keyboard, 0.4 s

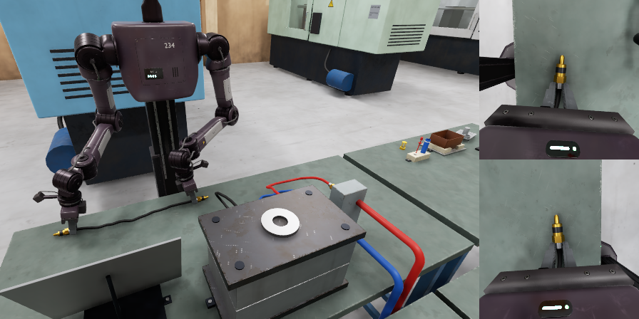R -590 711 702, -17 98 -7, -39 0 92, 14. L -182 710 877, 17 98 8, 40 0 -92, 14. Base. Camera 1586, 1 51 86, 100 -1 0

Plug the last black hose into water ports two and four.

R> d2 r21 q1 x13 L> d1 r21 s1 x13
